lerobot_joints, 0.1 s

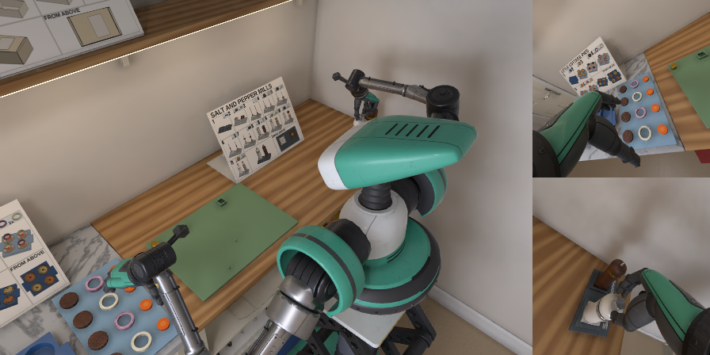R joints -14 111 11 88 73 -87 100, 435 -616 187, 0 0 -100, -9 -100 0, 34, tips 15 23 124, 23 71 126, 7 72 126, -10 41 62, -22 40 56. L joints -4 55 55 126 63 -108 16, 342 480 239, 0 0 -100, -96 -26 0, 96, tips 15 12 123, 21 -106 124, 4 -106 125, -13 -107 122, -28 -104 102. Torso joints 267. Base. Camera -231 654 1037, 52 -55 -65, -73 -69 0
{"right_j1.pos": -13.5, "right_j2.pos": 110.8, "right_j3.pos": 10.8, "right_j4.pos": 87.7, "right_j5.pos": 73.3, "right_j6.pos": -87.3, "right_j7.pos": 100.2, "right_grip.pos": 35, "right_thumb_x.pos": 14.7, "right_thumb_y.pos": 22.5, "right_thumb_z.pos": 124.2, "right_index_x.pos": 23.4, "right_index_y.pos": 70.9, "right_index_z.pos": 125.5, "right_middle_x.pos": 6.6, "right_middle_y.pos": 71.7, "right_middle_z.pos": 125.6, "right_ring_x.pos": -9.8, "right_ring_y.pos": 41.5, "right_ring_z.pos": 61.9, "right_little_x.pos": -21.7, "right_little_y.pos": 39.7, "right_little_z.pos": 56.1, "left_j1.pos": -3.7, "left_j2.pos": 54.8, "left_j3.pos": 55.2, "left_j4.pos": 126.4, "left_j5.pos": 63.0, "left_j6.pos": -107.6, "left_j7.pos": 15.9, "left_grip.pos": 100, "left_thumb_x.pos": 15.1, "left_thumb_y.pos": 12.0, "left_thumb_z.pos": 123.1, "left_index_x.pos": 21.1, "left_index_y.pos": -105.7, "left_index_z.pos": 124.2, "left_middle_x.pos": 4.0, "left_middle_y.pos": -106.2, "left_middle_z.pos": 125.3, "left_ring_x.pos": -12.5, "left_ring_y.pos": -106.9, "left_ring_z.pos": 121.5, "left_little_x.pos": -28.1, "left_little_y.pos": -104.4, "left_little_z.pos": 102.2, "t1.pos": 266.7, "forward.pos": 0.0, "left.pos": 0.0, "turn_left.pos": 0.0}

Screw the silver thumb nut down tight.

{"right_j1.pos": -5.2, "right_j2.pos": 106.0, "right_j3.pos": 6.3, "right_j4.pos": 91.0, "right_j5.pos": 68.4, "right_j6.pos": -85.4, "right_j7.pos": 92.4, "right_grip.pos": 36, "right_thumb_x.pos": 14.8, "right_thumb_y.pos": 23.1, "right_thumb_z.pos": 124.3, "right_index_x.pos": 23.4, "right_index_y.pos": 71.3, "right_index_z.pos": 125.5, "right_middle_x.pos": 6.6, "right_middle_y.pos": 71.9, "right_middle_z.pos": 125.6, "right_ring_x.pos": -9.8, "right_ring_y.pos": 41.3, "right_ring_z.pos": 63.8, "right_little_x.pos": -21.7, "right_little_y.pos": 39.8, "right_little_z.pos": 57.7, "left_j1.pos": -3.7, "left_j2.pos": 54.7, "left_j3.pos": 55.3, "left_j4.pos": 126.6, "left_j5.pos": 63.1, "left_j6.pos": -107.7, "left_j7.pos": 15.9, "left_grip.pos": 100, "left_thumb_x.pos": 15.0, "left_thumb_y.pos": 12.0, "left_thumb_z.pos": 123.1, "left_index_x.pos": 21.1, "left_index_y.pos": -105.7, "left_index_z.pos": 124.2, "left_middle_x.pos": 4.0, "left_middle_y.pos": -106.2, "left_middle_z.pos": 125.3, "left_ring_x.pos": -12.6, "left_ring_y.pos": -106.9, "left_ring_z.pos": 121.5, "left_little_x.pos": -28.2, "left_little_y.pos": -104.4, "left_little_z.pos": 102.2, "t1.pos": 266.7, "forward.pos": -0.1, "left.pos": -0.1, "turn_left.pos": 0.0}
